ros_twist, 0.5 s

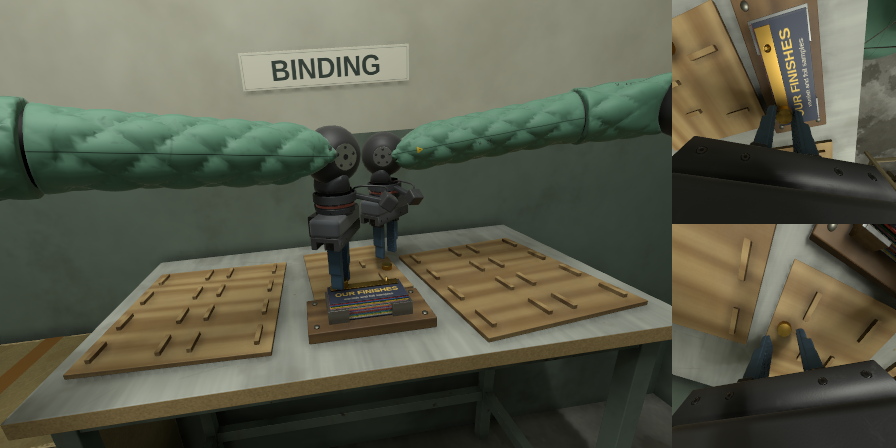R 775 -179 55, 0 0 -100, -42 91 0, 34. L 663 -25 76, 1 0 -100, -75 67 0, 22. Camera 201 147 331, 89 -33 -30, -37 -93 -7

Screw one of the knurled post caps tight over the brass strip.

right_twist: {linear: {x: 0.000, y: 0.000, z: 0.000}, angular: {x: 0.00, y: 0.00, z: 0.00}}
right_gripper: {position: 0.034}
left_twist: {linear: {x: 0.000, y: 0.000, z: 0.000}, angular: {x: 0.00, y: 0.00, z: -1.94}}
left_gripper: {position: 0.016}
